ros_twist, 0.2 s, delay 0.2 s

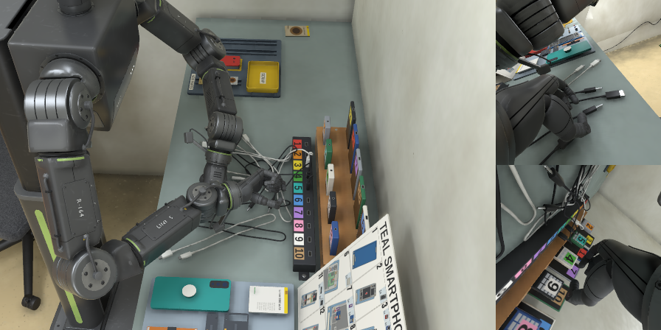R 487 -83 105, 98 -12 -14, 12 99 0, 13, tips 14 21 91, 14 58 91, 5 37 63, -9 34 55, -18 32 50. L 278 -63 20, -37 -10 -92, -24 97 0, 10, tips 15 -24 91, 15 -56 91, 5 -37 62, -8 -33 54, -18 -33 50. Base. Camera 492 -991 1109, -7 70 -71, 99 11 0

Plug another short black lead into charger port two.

right_twist: {linear: {x: 0.000, y: 0.000, z: 0.000}, angular: {x: 0.00, y: 0.00, z: 0.00}}
right_gripper: {position: 0.013}
right_thumb: {thumb_x: 0.000, thumb_y: 0.000, thumb_z: 0.000}
right_index: {index_x: 0.000, index_y: 0.000, index_z: 0.000}
right_middle: {middle_x: 0.000, middle_y: 0.000, middle_z: 0.000}
right_ring: {ring_x: 0.000, ring_y: 0.000, ring_z: 0.000}
right_little: {little_x: 0.000, little_y: 0.000, little_z: 0.000}
left_twist: {linear: {x: 0.116, y: 0.097, z: -0.002}, angular: {x: -0.04, y: 0.15, z: 0.55}}
left_gripper: {position: 0.015}
left_thumb: {thumb_x: -0.005, thumb_y: 0.007, thumb_z: -0.002}
left_index: {index_x: -0.005, index_y: -0.009, index_z: 0.000}
left_middle: {middle_x: 0.000, middle_y: 0.000, middle_z: 0.000}
left_ring: {ring_x: 0.000, ring_y: 0.000, ring_z: 0.000}
left_little: {little_x: 0.000, little_y: 0.000, little_z: 0.000}
cmd_vel: {linear: {x: 0.000, y: 0.000}, angular: {z: 0.00}}
